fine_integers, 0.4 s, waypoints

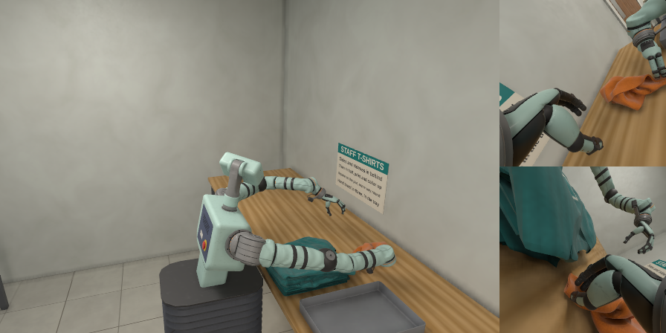R 659 -133 21, 9 31 -95, -25 93 28, 11, tips 13 28 104, 18 51 105, 3 52 105. L 682 121 176, 25 -18 -95, -78 54 -31, 52, tips 13 -7 104, 18 -72 105, 4 -72 105. Base. Camera -208 -1281 960, 27 91 -31, 96 -29 -1
65948,-13338,2114,-3508,29553,4527,1065,1269,2833,10401,1776,5100,10503,347,5216,10530,68207,12117,17636,-13844,26267,-4194,5176,1286,-733,10446,1800,-7178,10526,359,-7160,10550,0,0,0

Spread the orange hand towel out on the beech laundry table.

65877,-13106,2206,-3505,29555,4531,0,1495,5010,9549,1677,3591,9952,347,4400,10198,68213,12140,17629,-13846,26269,-4194,5175,1317,-769,10443,1794,-7161,10526,360,-7142,10554,1,0,-1
